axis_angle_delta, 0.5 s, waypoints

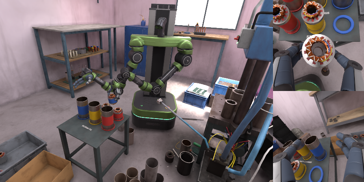R 479 -600 605, 99 -9 -14, -13 -94 -31, 95, tips 0 -57 146, 12 56 147, -12 56 147. L 426 -368 474, 53 -12 -84, -44 -89 -15, 61, tips 0 39 145, 12 -38 147, -12 -39 147. Base. Camera 1541 -83 1119, -89 -7 -45, -10 99 4

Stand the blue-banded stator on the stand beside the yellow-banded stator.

right position: 0.0 0.1 0.0; gripper: 9.5; thumb: 0.0 0.0 0.0; index: 0.0 0.0 0.0; middle: 0.0 0.0 0.0
left position: 5.3 -12.2 1.4; rotation: -0.71 -0.08 -0.70 13.5; gripper: 4.6; thumb: 0.0 -3.6 -1.2; index: 0.0 3.0 -0.7; middle: 0.0 3.0 -0.7
base: 0.0 0.0 0.0
